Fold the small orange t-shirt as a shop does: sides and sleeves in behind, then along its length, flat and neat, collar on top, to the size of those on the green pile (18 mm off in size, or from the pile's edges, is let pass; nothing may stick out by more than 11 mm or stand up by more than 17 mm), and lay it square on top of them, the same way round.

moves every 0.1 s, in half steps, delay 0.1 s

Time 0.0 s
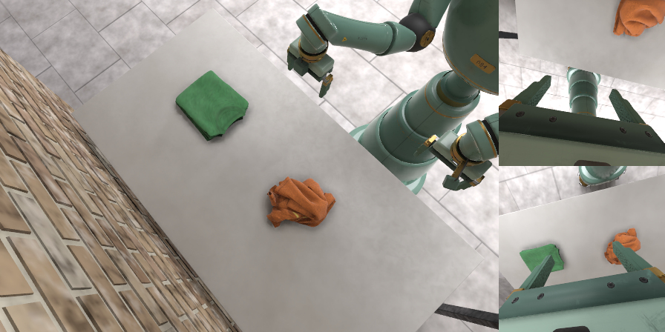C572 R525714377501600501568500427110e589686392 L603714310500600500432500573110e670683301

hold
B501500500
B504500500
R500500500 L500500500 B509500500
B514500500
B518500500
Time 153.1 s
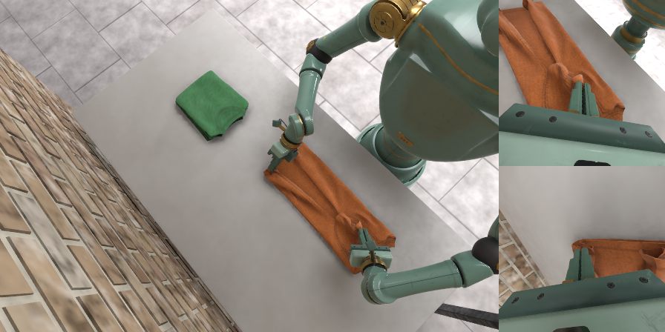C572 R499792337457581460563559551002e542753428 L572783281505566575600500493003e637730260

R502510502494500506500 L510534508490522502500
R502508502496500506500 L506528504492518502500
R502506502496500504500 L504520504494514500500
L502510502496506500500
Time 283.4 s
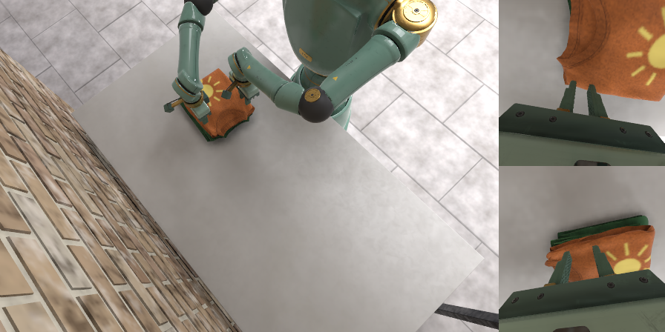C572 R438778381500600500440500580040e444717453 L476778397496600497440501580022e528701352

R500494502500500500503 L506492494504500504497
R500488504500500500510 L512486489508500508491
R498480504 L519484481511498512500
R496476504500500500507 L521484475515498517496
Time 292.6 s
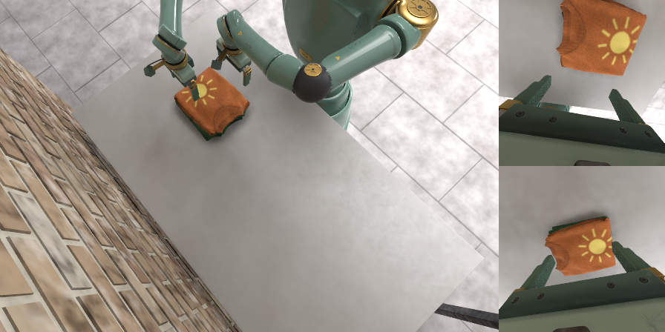C572 R429748396496600496436501577107e432702469 L470748407491600501434493575110e524682356

R494474542496512504500 L547478476492506504500
R494474542494512504500 L547478474492506504500
R494476540494512504500 L547478474492506504500
R496476540496512502500 L547478476492506504500
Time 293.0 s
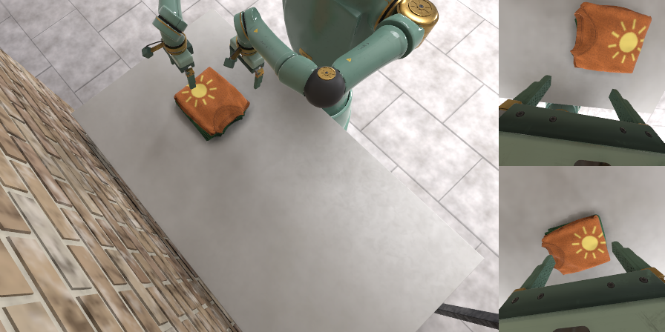C572 R428742404492599492443502582107e430699479 L480744402487599495438496578110e530676350

R494474540496512502500 L547478476492506504500
R494476538496512504500 L545480476492506504500
R497480534496510504500 L539484480494506502500
R497484526498508502500 L531486483494504502500
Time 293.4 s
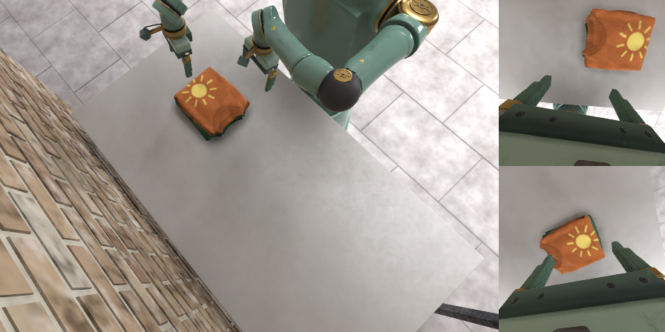C572 R427737412488599489450504587107e429696488 L489740397483598491441498581110e537670344

R497488518498506500500 L522490489
R500492510 L512494493498502500500
L504498498
hold
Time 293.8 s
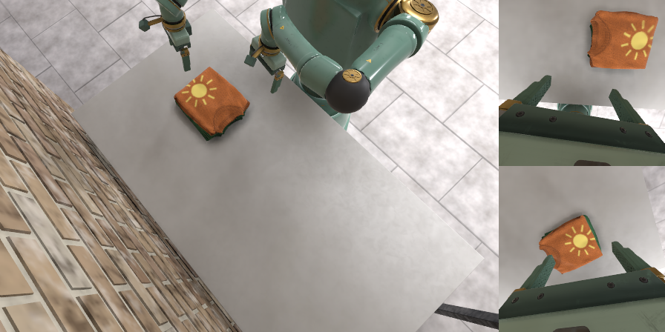C572 R426735415488599488453505588107e429695493 L493738395482598489443499582110e540668342

hold
hold
hold
hold
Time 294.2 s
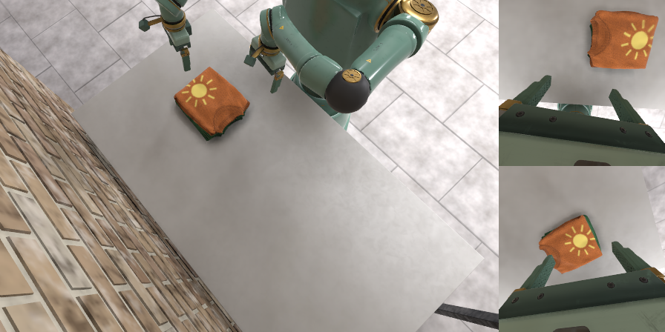C572 R426735415488599488453505588107e429695493 L493738395482598489443499582110e540668342

hold
hold
hold
hold
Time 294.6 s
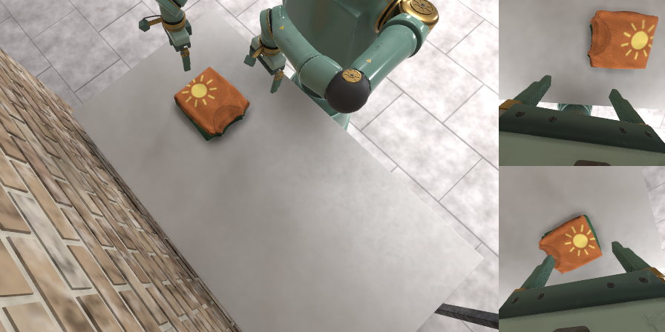C572 R426735415488599488453505588107e428695493 L493738395482598489443499582110e540668342

done
